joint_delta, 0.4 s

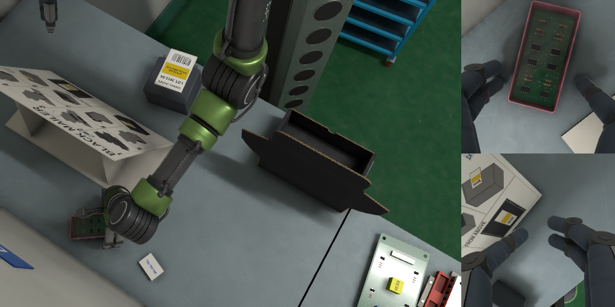R joints -8 -4 110 46 -81 92, 504 -70 984, 35 15 -93, 4 -99 -15, 22, tips 0 -20 145, 12 19 147, -12 19 146. L joints 40 3 76 43 -87 35, 478 415 820, 46 8 -89, 3 -100 -8, 83, tips 0 52 145, 12 -48 146, -12 -48 147. Torso joints 759. Base. Camera 227 630 1812, -8 -31 -95, -97 23 1

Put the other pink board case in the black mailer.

R500499501500500500501t500500500i500500500m500500500 L460591404456433515499t500499501i500500500m500500500 B500500500
